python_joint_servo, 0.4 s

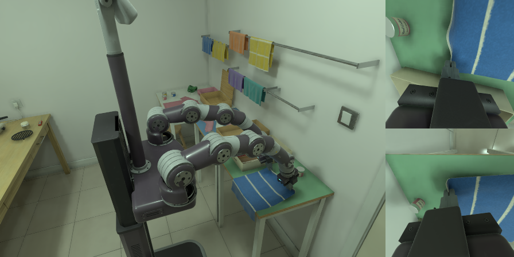R joints -10 81 10 43 0 27 90, 657 -79 43, 31 6 -95, -93 -17 -32, 2. L joints -9 81 8 47 0 26 -89, 652 92 40, 30 -5 -95, -94 15 -30, 2. Torso joints 789. Base. Camera -22 -773 927, 22 84 -50, 96 -29 -6
right.servo_j([-0.183, 1.409, 0.176, 0.759, 0.002, 0.470, 1.574])
right.gripper.move(0.002)
left.servo_j([-0.163, 1.415, 0.137, 0.824, -0.004, 0.454, -1.558])
left.gripper.move(0.002)
torso.move(0.789)
base.move(0.000, 0.000, 0.000)

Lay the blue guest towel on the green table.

right.servo_j([-0.185, 1.417, 0.168, 0.749, 0.001, 0.481, 1.577])
right.gripper.move(0.011)
left.servo_j([-0.161, 1.424, 0.131, 0.813, -0.002, 0.463, -1.563])
left.gripper.move(0.011)
